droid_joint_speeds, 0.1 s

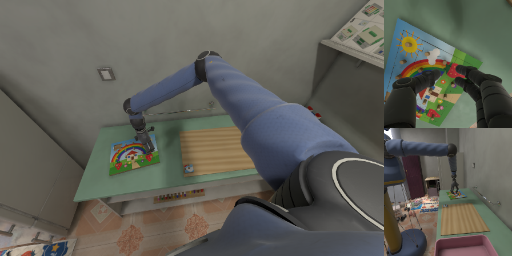R joints 88 22 -118 85 -61 -1 -36, 813 -98 78, 2 0 -100, -98 -18 -2, 32, tips 0 -28 177, 15 26 178, -15 27 178. Torso joints 821. Base. Head -31 45. Camera 129 -47 899, 60 -36 -71, -51 -86 0

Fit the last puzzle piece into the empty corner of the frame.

[0.12, 0.24, -0.26, 0.51, 0.18, -0.18, -1.16, 0.79, 0.000, 0.000, 0.000, 0.000, 0.000, 0.000, 0.000, 0.000, 0.000, 0.023, 0.000, 0.000, 0.00, 0.00, 0.00]
